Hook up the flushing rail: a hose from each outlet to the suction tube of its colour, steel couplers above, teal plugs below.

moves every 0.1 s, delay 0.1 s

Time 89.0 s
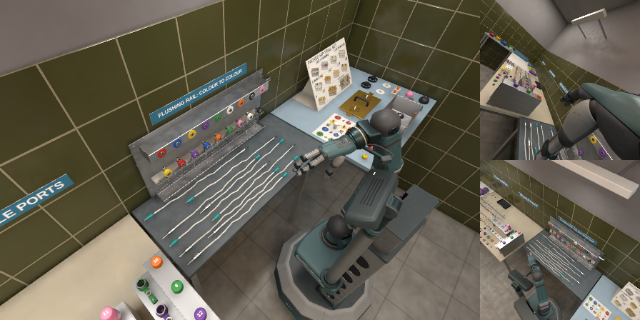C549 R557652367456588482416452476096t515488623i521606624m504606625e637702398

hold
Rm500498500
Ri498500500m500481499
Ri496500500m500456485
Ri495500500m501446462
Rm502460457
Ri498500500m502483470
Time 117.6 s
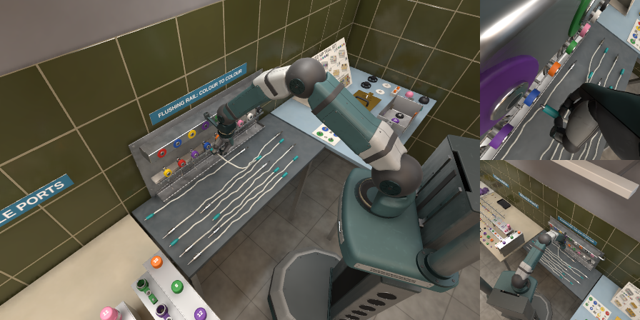C549 R478712436448578466557562555000t518537606i519554608m507544563e545594397

R496501502500506500500
R497500503
R497500503500501500500
R497500503
R497500503
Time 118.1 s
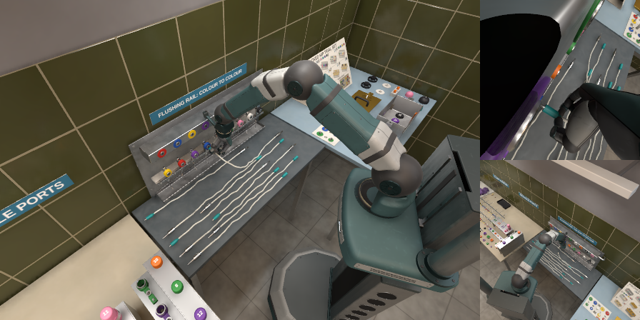C549 R476712438445578469560562550000t518537606i519554608m507544563e544595397

R498499503
R499498503500501500500t502515491i503485490m500501500
R499498503t503517489i504483488
R498497503t503520487i504481486
R495497506t504522485i505479484
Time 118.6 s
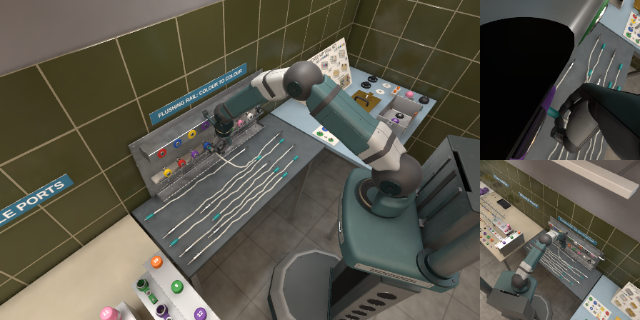C549 R476712438445578469561562550000t517538606i519554608m507545563e544596398

R492497509t505524483i506477482
R490497511t505524482i506476480
R488497511
R488497510501500501500
hold
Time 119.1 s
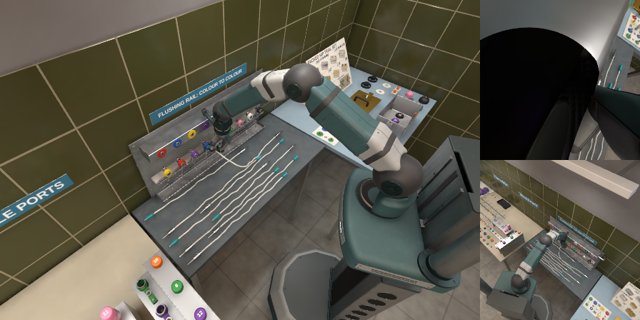C549 R474711441446578469561562549000t514540604i519555608m507545563e543598399

hold
hold
R494497504
R496498501
R499499499
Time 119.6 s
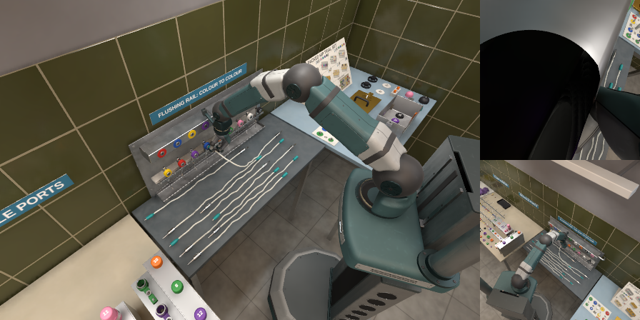C549 R474711440445578470561562549000t514540604i519555608m507545563e543598399

R501499497
R501499497
R501499498
R501499498
hold
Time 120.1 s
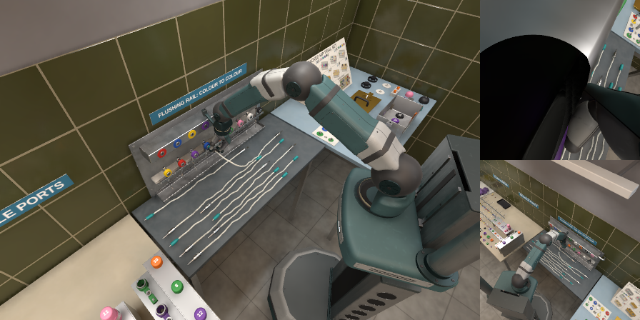C549 R475711440445578470561562549000t516540604i519554608m507545563e544597398

Rt505523484i506476481
Rt504517490i504482487m500500502
R502500499t502503499i501496496m500497505
Rt501493502i499507500m500499507
R501500499t501492502i499508500m500499509
Rt501492502i499508500
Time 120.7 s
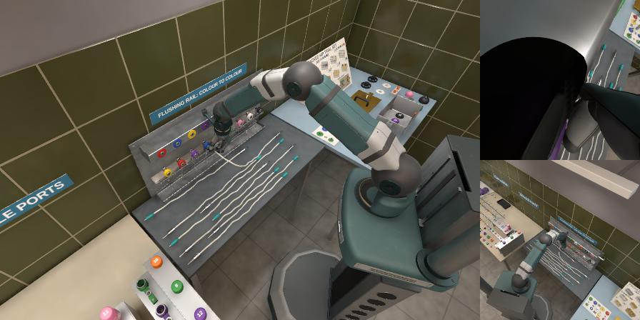C549 R475711440445578469561562550000t517537605i519557608m507543568e544596398

Rt500496501i499503500
Rt500499500
R501499500i500499500
R506493502500501500500
R510487503
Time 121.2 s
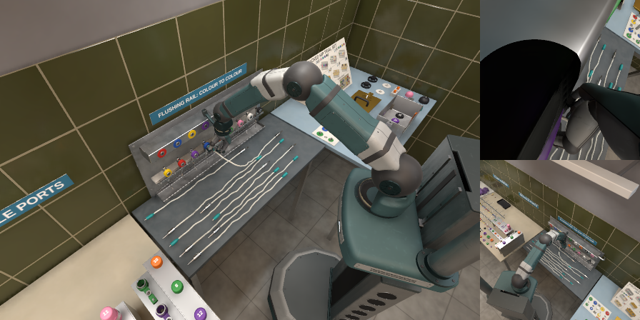C549 R475711439445578470561562549008t518531607i518563608m507543574e544596398

R511483501t500501500
R508484495501498500500
R501486486502492502500
R494488478504487503500
R490491473505484504500
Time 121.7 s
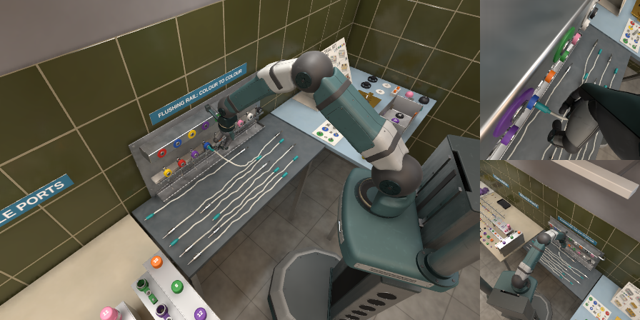C549 R478703436445577468556562555007t518531607i518563608m507543574e548589396

R489494472506483505500
R487498473506482505500
R486500474506482505500
R485502474506483505500
R485504474507483505500
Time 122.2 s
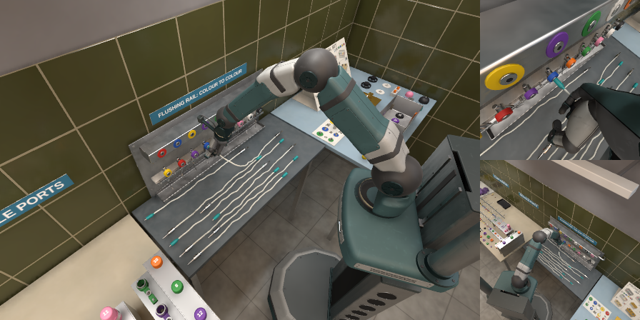C549 R472701422450577459530559575007t518531607i518563608m507543574e547583388

R485505474507483505500
R484507475507484505500
R484508476507484506500
R483509475508484506500
R482510476508484505500
